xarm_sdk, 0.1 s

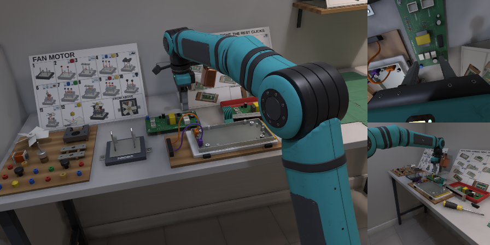R 757 355 93, 0 -1 -100, 98 22 0, 51. Camera -210 266 566, 86 9 -50, 5 -100 -8
arm.set_servo_cartesian([757.4, 355.2, 92.7, 179.8, 0.4, 102.5])
arm.set_gripper_position(390)

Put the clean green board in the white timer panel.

arm.set_servo_cartesian([745.6, 399.0, 88.4, 179.9, 0.0, 102.6])
